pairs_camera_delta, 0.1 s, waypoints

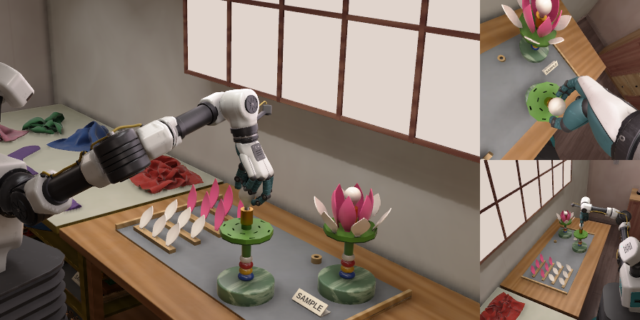R 20 79 1684, -34 77 54, 72 58 -39, 45, tips 15 17 124, 23 77 125, 6 77 125, -10 40 65, -22 40 58. Base. Camera 915, 1 -94 -33

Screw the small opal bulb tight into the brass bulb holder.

position x=+0 y=+0 z=+1 rotation rx=+0.3 ry=-26.9 rz=-9.3 grip=+1 thumb thumb_x=+0 thumb_y=+0 thumb_z=+0 index index_x=+0 index_y=+1 index_z=+0 middle middle_x=+0 middle_y=+1 middle_z=+0 ring ring_x=+0 ring_y=+1 ring_z=+0 little little_x=+0 little_y=+0 little_z=+1 | base forward=+0 left=-1 turn_left=+0.0
